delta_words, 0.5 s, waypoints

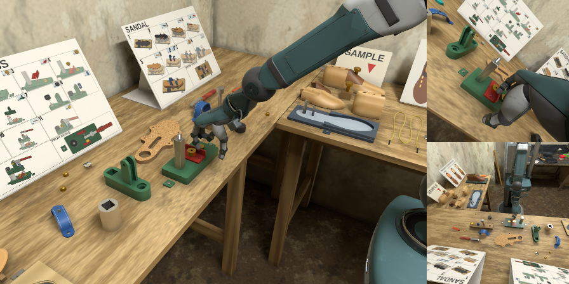R 2 490 705, 0 100 0, -84 0 54, 38, tips 15 10 125, 15 82 125, 7 44 74. Base. Camera 554, 2 55 83, 100 -3 0

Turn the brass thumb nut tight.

R left 7 down 18 near 7 ccw 1 open 1t500500500i500502500m500500500 B500500500
